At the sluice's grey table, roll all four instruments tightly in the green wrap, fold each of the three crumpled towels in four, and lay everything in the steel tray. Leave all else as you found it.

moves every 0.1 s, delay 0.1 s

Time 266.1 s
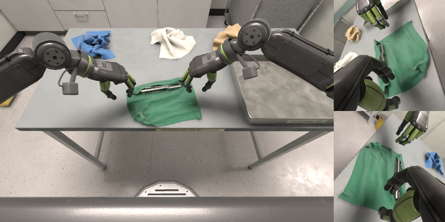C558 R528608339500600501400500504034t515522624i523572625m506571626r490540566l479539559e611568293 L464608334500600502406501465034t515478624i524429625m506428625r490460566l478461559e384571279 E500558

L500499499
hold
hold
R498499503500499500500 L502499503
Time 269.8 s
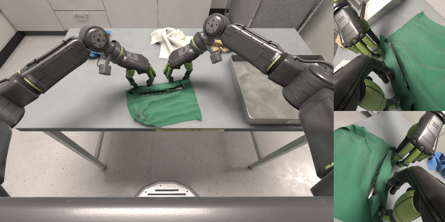C558 R513619359500600500400500492034t515522624i523572625m506571626r490540566l479539559e586572308 L479618354500600500402500479034t515478624i524429625m506428625r490460566l478461559e404578297 E500558

R502499490 L502499490
R502500490 L502499490
R503500491 L502499490
R502499491 L502499490
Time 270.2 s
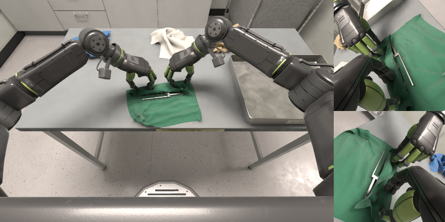C558 R514619356500600500400500492034t515522624i523572625m506571626r490540566l479539559e590572306 L479618350500600500402500479034t515478624i524429625m506428625r490460566l478461559e403578296 E500558

R502499490 L502499490
R502500490 L502499491
R502500491 L502500491
R502501491 L502501491e497498498
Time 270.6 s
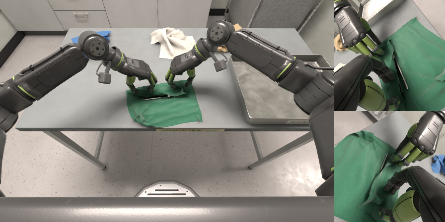C558 R515619352500600500400500492034t515522624i523572625m506571626r490540566l479539559e592573305 L480618346500600500402500479034t515478624i524429625m506428625r490460566l478461559e401579294 E500558

R502502491 L502503491
R502503492 L502503493
R502504493 L502505493
R502504494 L501505493
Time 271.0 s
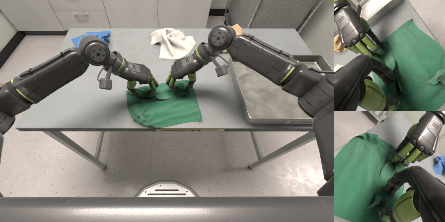C558 R516621348500600500400500492034t515522624i523572625m506571626r490540566l479539559e595574303 L481620343500600500402500479034t515478624i524429625m506428625r490460566l478461559e400579293 E500558

R502502493 L501503492
R503501491 L502500491
R504497490 L502496490
R505492490 L501491489
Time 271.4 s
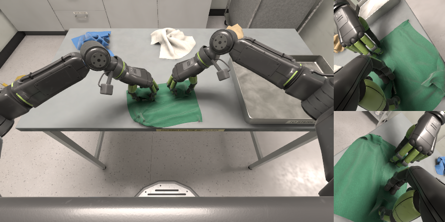C558 R517621346500600500400500492034t515522624i523572625m506571625r490540566l479539559e597575302 L481621340500600500402500479034t515478624i524429625m506428625r490460566l478461559e399580292 E500558

R506487491 L500487490
R506485491 L499485491
R504487494e506492499 L499488493
R502491496 L500492495
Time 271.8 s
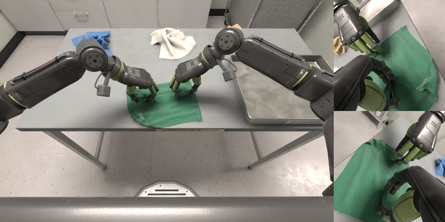C558 R519617342500600500400500492034t515522624i523572625m506571626r490540566l479539559e601573300 L481617336500600500402500479034t515478624i524429625m506428625r490460566l478461559e397578291 E500558

R502496498
L500498499
R500499499
hold
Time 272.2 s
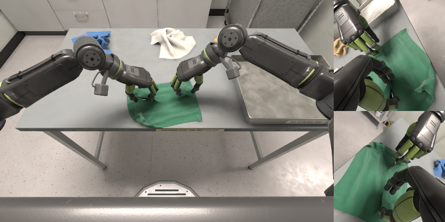C558 R520615341500600500400500492034t515522624i523572625m506571626r490540566l479539559e602572300 L481615335500600500402500479034t515478624i524429625m506428625r490460566l478461559e396578291 E500558

hold
R500499497 L500499497 B501500500
R500499494 L500499495 B504500500
R501499492 L500499492 B507500500
R501500491 L500500490 B510500500
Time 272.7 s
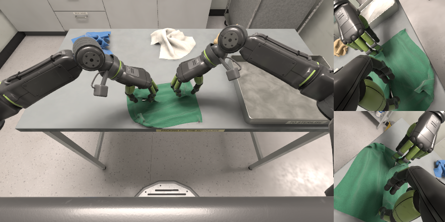C558 R520615340500600500400500492034t515522624i523572625m506571626r490540566l479539559e602572299 L481615334500600500402500479034t515478624i524429625m506428625r490460566l478461559e396578291 E500558

R500500489 L501500488 B512500501
R500499487 L501499487 B514500501
R500499485 L501498485 B514500500
R501499484 L500499485 B514500500
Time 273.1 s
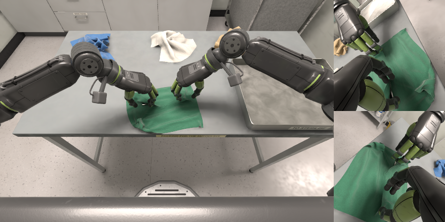C558 R520615335500600500400500492034t515522624i523572625m506571626r490540566l479539559e605572297 L482615329500600500402500479034t515478624i524429625m506428625r490460566l478461559e394578288 E500558

R501499485 L500499485 B514500501
R500499486 L501499486500501500500 B513500501
R500499489 L501499489 B511500500
R501499491 L500499491 B509500500
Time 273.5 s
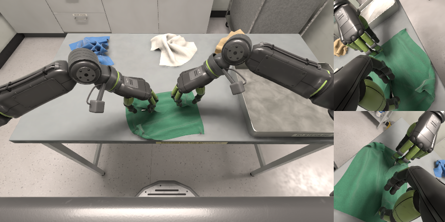C558 R520615329500600500400500492034t515522624i523572625m506571626r490540566l479539559e607572294 L482615323500600500402500480034t515478624i524429625m506428625r490460566l478461559e392578286 E500558

R500499492 L500499493 B506500500
B503500500
L500499497
hold
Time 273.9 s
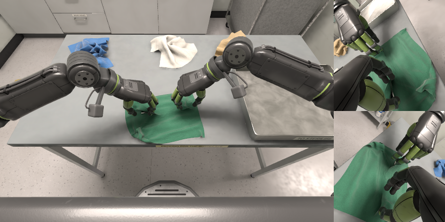C558 R520615327500600500400500492034t515522624i523572625m506571626r490540566l479539559e608572294 L482615321500600500402500480034t515478624i524429625m506428625r490460566l478461559e391578285 E500558

hold
hold
R501499497 L500499498500498500500t500496500i500505500m500505500
R502500493 L499499495500496500500
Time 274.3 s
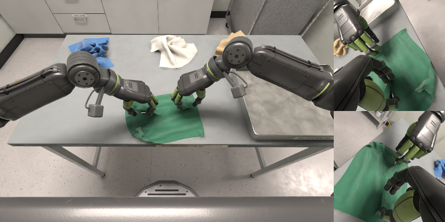C558 R520615327500600500400500492034t515522624i523572625m506571626r490540566l479539559e608572294 L482615321500600500402500479034t515478624i524429625m506429625r490460566l478461559e391578286 E500558

R504500486500501500500 L498500492500493500500i500505500m500505500
R505500481500502500500 L497500489500490500500t500497500
R506500477500502500500 L497500487500488500500
R507502475500502500500 L497500485500486500500t501489498i499505499m500505498r500499498l501500498
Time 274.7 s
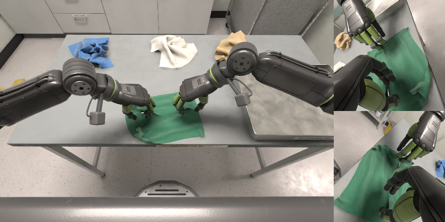C558 R522615321500600500400500494034t515522624i523572625m506571626r490540566l479539559e611572291 L481615317500600500405500467024t515474624i524434625m506434625r490460566l478461559e389578283 E500558

R508503475500502500500 L496501485500485500500t500498500i500502500m500501500r500499500l501500500
R507504475500502500500 L496501485500486500500t501492498i499505499m500504499r500500498l500500499
R506506477 L496501486500487500500t499504501i500497500m500498501r500500501l500500501
R505506481 L497500488500489500500
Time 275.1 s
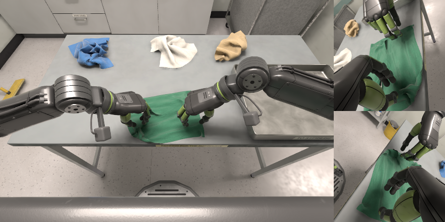C558 R525617310500600500400500497034t515522624i523572625m506571626r490540566l479539559e617572285 L479616311500600500415500448014t516467623i523438625m506437624r490460565l479461558e386579279 E500558

R503505487 L498500492500492500500
R502503492 L499500495500495500500
R501501496 L499500497
hold
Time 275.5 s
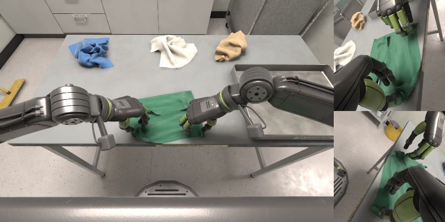C558 R526619305500600500400500497034t515522624i523572625m506571626r490540566l479539559e620573281 L478616308501600500421500439021t515471624i523435625m506435625r490460566l479461559e386580276 E500558

L500499499
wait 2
R500500499 L500501499
R500502499 L500503499
R500505499 L500506498
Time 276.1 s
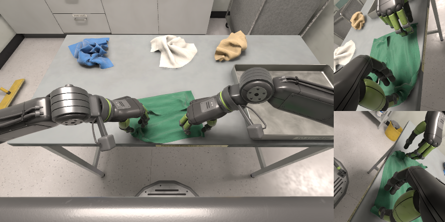C558 R526619305500600500400500497034t515522624i523572625m506571626r490540566l479539559e620573281 L478616308500600500421500439021t515471624i523434625m506435625r490460566l479461559e385580276 E500558

R500506500 L501508498
R500507500 L501509499
R500507500 L501508499
R499505499 L500506499
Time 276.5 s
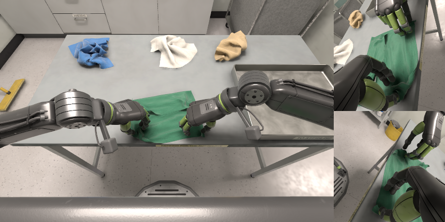C558 R526622306500600500400500497034t515522624i523572625m506571626r490540566l479539559e620574281 L478620308500600500421500439021t515471624i523434625m506435625r490460566l479461559e386582275 E500558

R499503499 L500504498
hold
L500500499
Ri501500500
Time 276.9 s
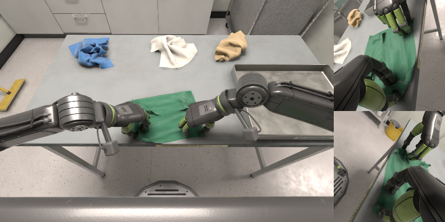C558 R526624306500600500400500497034t515522624i523571625m506571626r490540566l479539559e619575281 L479622308500600500421500439021t515471624i523434625m506435625r490460566l479461559e386583275 E500558

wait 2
Rt499500501m501501500
Rt500504500i500496500m500495499 Lt500495500i500503500m500505500
R499501499m500495500
Rt500505500i500495500m500495500 Li500503500m500505500
R498501499t500505500i500495500m500496500 Lt500496500i500503500m500505500
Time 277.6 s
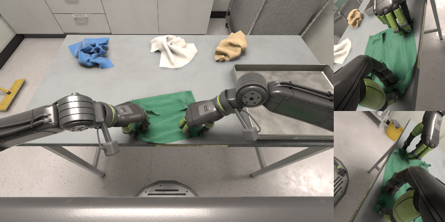C558 R525624306500600500400500497028t515524624i524568625m506567625r490540566l479539559e619575281 L479622308500600500421500439014t515468624i523437625m506439625r490460566l479461559e386583274 E500558

R498501499m500495500 Li500503500m500505500
R498502499t500505500i500495500m500495500 Lt500497500i500503500m500505500
R498502499t500505500i500495500m500495500 Lt500496500i500504500m500505500
R498502499t500505500i500495500m500495500 Lt500496500m500505500
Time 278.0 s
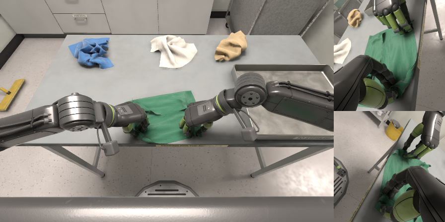C558 R525624306500600500400500497018t515529624i524562625m506561625r490540566l479539559e619575282 L479622308500600500421500439006t515464624i523440625m506445625r490460566l479461559e386583274 E500558

R498502500t500505500i499495500m500495500 Lt500496500i500504500m500505500
R498502500t500505500i499495500m500495500 Lt500496500i500504500m500505500
R498502499t500505500i500495500m500495500 Lt500496500i500504500m500505500
R498502499t500505500i500495500m500495500 Lt500495500i500504500
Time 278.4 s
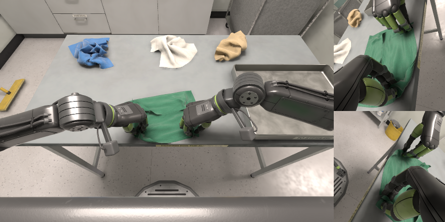C558 R524624306500600500400500497007t515534625i523556625m506555625r490540566l479539559e618576282 L479622308500600500421500439000t515461625i524445625m506450626r490460566l479461559e386583274 E500558

Rt501505500i500495500m500495500 Lt500493499i500504500
R499502499t501506500i500495500m500494500 Lt500492499i500505500
Rt501506500i500494499m500495500 Lt500497499i500505499
R500502499i500496499m500498499 Lt500496498
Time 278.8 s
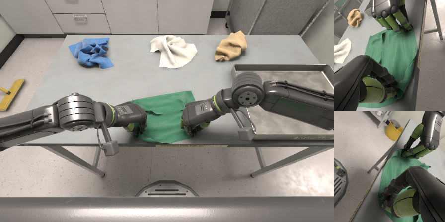C558 R523623306500600500400500497000t514537625i524552626m506550626r490540566l479539559e618576283 L479622308500600500421500439000t515460626i524447626m507450627r490460566l479461559e386583274 E500558

Rt502515495i498493497m499493496r500500499l500500499 Lt501484494i498507497m499509495r500500499l500500499
Rt503526489i496489495m498488493r500500497l500500497 Lt502473489i496511495m498513492r500500497l500500497
Rt504533484i495485493m498484490 Lt503466485i495514494m498516490l501500497
Rm497484491r500500497 Lr500500497
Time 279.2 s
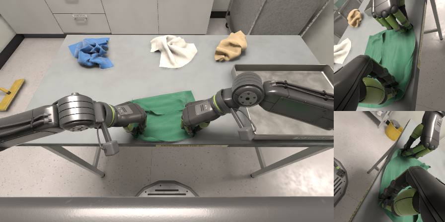C558 R523623306500600500400500497000t515538625i524549625m507550626r490540565l479539558e618576283 L479622308500600500421500439000t515460625i524449626m507451626r490460565l478461558e386583274 E500558

Rt504532485r500500497l501501498 Li496515493r500500497l501499498
R500501500i498484493l501501498 L500499500i497516493l500500498
R500500500r500500497l501501498 L500497500r500500497l500500498
R500498502r500500497l500500498 L500495501500501500500l500500498
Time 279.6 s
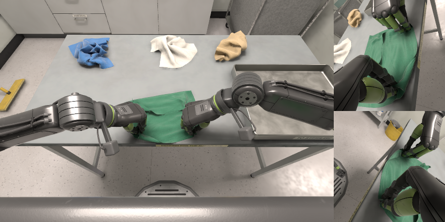C558 R523623306500600500400500497000t515539625i523549625m507549626r490540561l479540555e618576283 L479622308500600500421500439000t514459625i522447626m506452626r490460561l479460555e386583275 E500558

R500494503l500500498 L499493501500502500500r500499497l500499498
R499490504500499500500i493488494r500501498l500500498 L498491501500502500500l500499498
R498488505l500501498 L498489501500503500500r500499498l500499498
R498488506500499500500r499501498 L498489501500504500500r500499498
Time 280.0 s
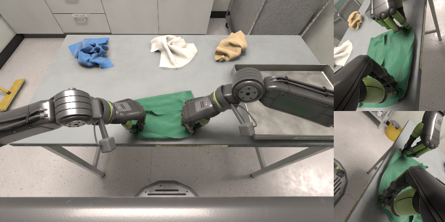C558 R523621308500600500400500496000t515539625i526547625m507549626r491541558l479540552e617575284 L478619308500600500419500441000t514459625i522447626m506452626r490459558l478459552e385581275 E500558

R499488507500499500500r499501499 L498489501500504500500l500499499
R499488506500499500500l500501499e497492507 L499489501500503500500r500499499
R499490505500499500500r500502499 L499490500500503500500r499499499
R499492504 L499492500
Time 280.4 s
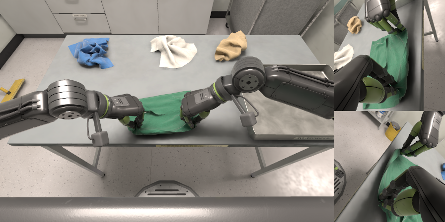C558 R522616311500600500400500494000t515539625i526547625m507549626r490542557l478542551e616573286 L477615309500600500416500446000t514459625i522447626m506452626r490458556l478458551e385578276 E500558

R499494502 L499494500500501500500
Lr500499500
R500498500500499500500
hold
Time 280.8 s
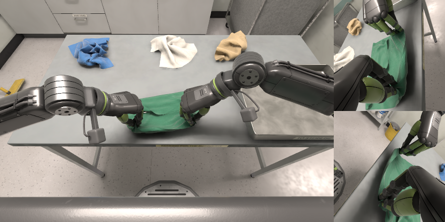C558 R522614312500600500400500494000t515539625i526547625m507549626r490543556l478542551e615572288 L477613310500600500415500447000t514459625i522447626m506452626r490457556l478458551e384577277 E500558

hold
hold
hold
hold
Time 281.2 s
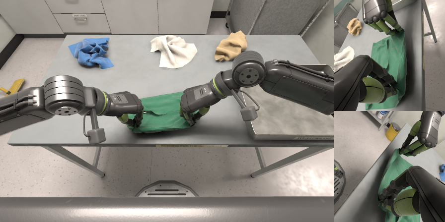C558 R522614312500600500400500493000t515539625i526547625m507549626r490543556l478542551e615572288 L477613310500600500415500447000t514459625i522447626m506452626r490457556l478458551e384577277 E500558

hold
hold
hold
hold
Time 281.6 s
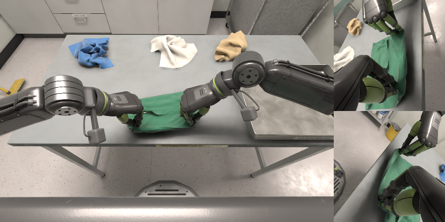C558 R522614312500600500400500493000t515539625i526547625m507549626r490543556l478542551e615572288 L477613310500600500415500447000t514458625i522447626m506452626r490457556l478458551e384577277 E500558

hold
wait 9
R500499500 L500499500500501500500
R500498503 L499498502
R499496506 L498498504500501500500
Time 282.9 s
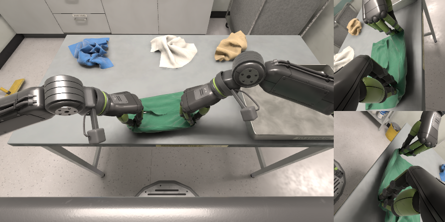C558 R522614312500600500400500493000t515539625i526547625m507549626r490543556l478542551e615572288 L477613310500600500415500447000t515458625i522446626m506452626r490457556l478458551e384577277 E500558

R499494509499500500500 L497498506499502500500
R498494512498499500500 L497497508498502500500
R498494514498499500500 L497497509498502500500
R498493514498500499500 L497498510498503499500
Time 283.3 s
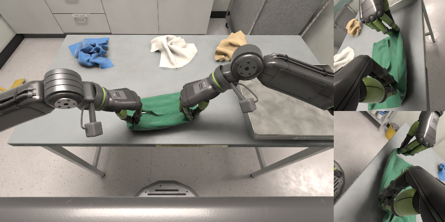C558 R521613316500600498400500493000t515539625i526547625m507549626r490543556l478542551e613571290 L476612312500600498414499450000t515458625i523446626m506452626r490457556l478458551e384576277 E500558

R498493514498500499500 L497498510498503499500
R498495514498499500500 L496498510498503499500
R497497515498499500500 L496498510
R497498515498500499500 L497500511498502500500
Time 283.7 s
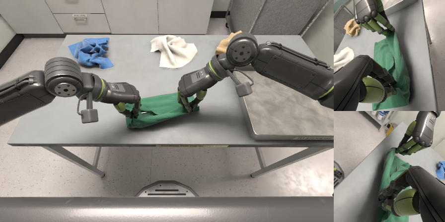C558 R521611323501600495400500492000t515539625i526547625m507549626r490543556l478542551e609571294 L474612317501600494412499453000t514458625i522446626m506452626r490457556l478458551e384575278 E500558

R497499515498500499500 L497501512497503499500
R498501516498500500500 L497501512497502499500
R498501516498500500500 L497501512498502499500
R497501515497500499500 L497501511498502500500
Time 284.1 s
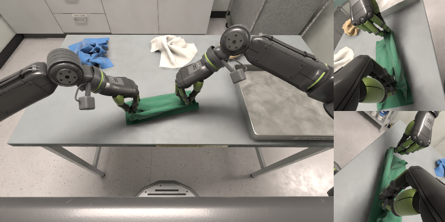C558 R519611330502600491400501492000t515539625i526547625m507549626r490543556l478542551e604571298 L473612322502600490410498456000t514458625i522446626m506452626r490457556l478458551e386575280 E500558

R497501515497500499500 L497501511498502500500
R497501515498500500500 L497502511497502499500
R497501515498500500500 L497502512497502499500e503498506
R498502515498500499500 L497502512498502499500
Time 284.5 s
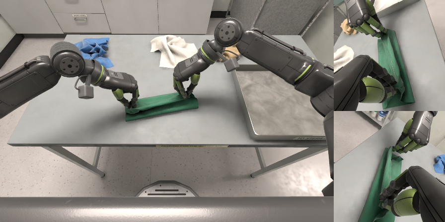C558 R518612337503599487400501491000t515539625i526547625m507549626r490543556l478542551e599571302 L472613327503599486409497459000t515458625i522446626m506452626r490457556l478458551e388576282 E500558

R498504515497500499500 L497501512498502499500
R497504515 L498502511497502500500
R497503515498500499500 L498502512497501500500
R497503515497500499500e483496509 L498502512498501499500
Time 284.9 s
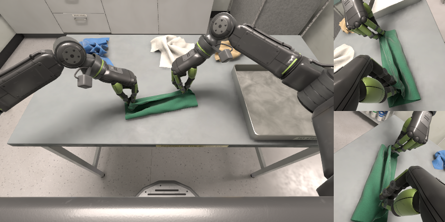C558 R516613344504598482400502491000t515539625i526547625m507549626r490543556l478542551e592571305 L470614333504598482407497462000t515458625i522446626m506452626r490457556l478458551e390576285 E500558

R497504514497500500500e483496509 L497502512498501499500
R497503514498500500500 L497502513497502499500
R498503514498500499500 L498502512497502499500
R499503513498500499500 L499501511498502499500
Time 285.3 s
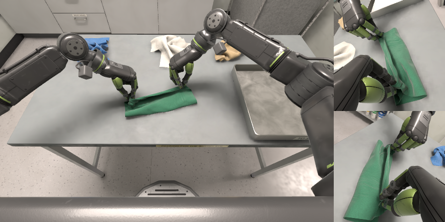C558 R515615350504597478400502491000t515539625i526547625m507549626r490543556l478542551e585570309 L469616338505597478407496464000t515458625i522446626m506452626r490457556l478458551e393577288 E500558

R498503511 L498501509
R499502507499500500500 L499500506499501500500
R500500504 L499500503
hold
